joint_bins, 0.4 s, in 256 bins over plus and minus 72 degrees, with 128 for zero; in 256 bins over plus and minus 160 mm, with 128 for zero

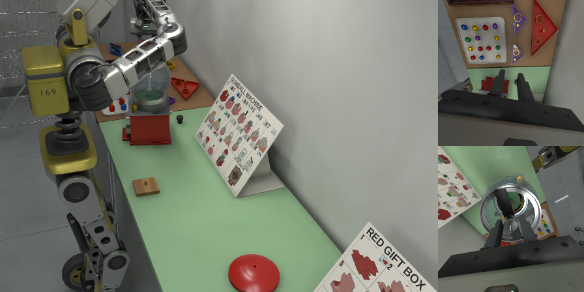R joints 107 -19 -78 74 -76 100 -156, 303 177 358, 0 1 -100, -95 32 0, 35. L joints 128 72 -119 89 -79 98 -90, 420 446 317, 0 0 -100, 97 -26 0, 26. Torso joints 470. Base. Camera -103 -1436 1024, 34 77 -54, 93 -38 5

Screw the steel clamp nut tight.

128 128 128 129 128 128 126 0 128 128 128 128 128 128 128 61 128 128 128 128
